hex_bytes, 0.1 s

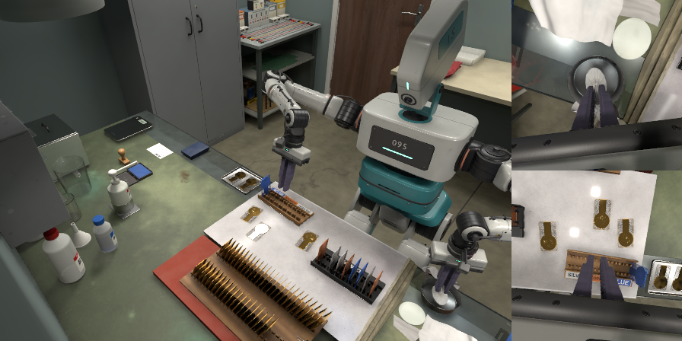R 78 800 962, -16 98 -13, -70 -2 72, 13. L 528 919 619, 0 100 0, -96 0 27, 10. Base. Camera 942, -2 60 80, 100 3 0

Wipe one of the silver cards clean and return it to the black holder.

8476E381580D80F7F1E677FD801810800800800FFE800800800
